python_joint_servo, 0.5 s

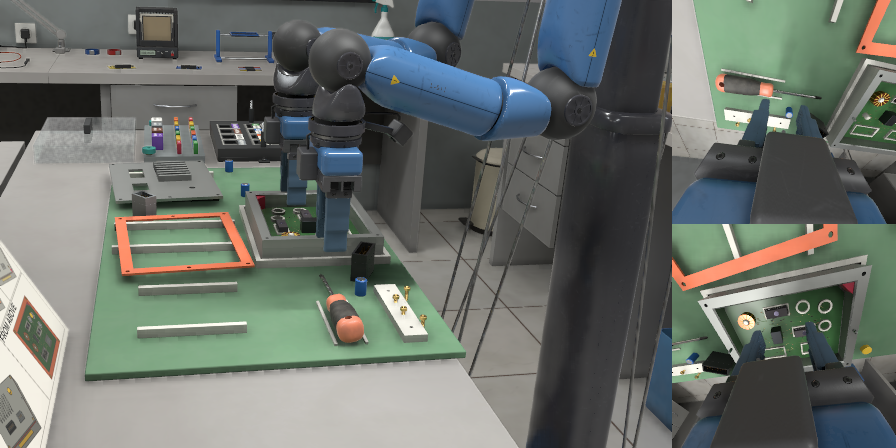R joints -33 10 92 0 -101 33, 430 12 948, 0 0 -100, 0 -100 0, 59. L joints 7 -1 109 0 -107 -7, 420 258 966, 0 0 -100, 0 -100 0, 41. Torso joints 832. Base. Camera 637 1238 1342, -21 -92 -34, -98 20 5
right.servo_j([-0.575, 0.168, 1.605, 0.002, -1.769, 0.576])
right.gripper.move(0.059)
left.servo_j([0.125, -0.025, 1.894, 0.003, -1.869, -0.122])
left.gripper.move(0.041)
torso.move(0.832)
base.move(0.000, 0.000, 0.000)

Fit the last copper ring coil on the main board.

right.servo_j([-0.277, -0.035, 1.847, 0.000, -1.811, 0.278])
left.servo_j([0.124, -0.026, 1.894, 0.002, -1.869, -0.122])
